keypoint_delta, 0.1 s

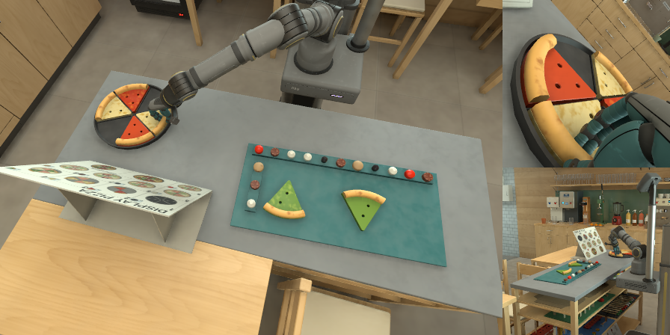R -308 734 520, -6 100 2, -96 -6 28, 14, tips 13 26 104, 17 53 105, 4 54 105. Base. Camera 763, -1 91 42, 100 1 0

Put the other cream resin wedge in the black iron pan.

R500500500504501499496500501t500499500i500501500m500501500 B500500500
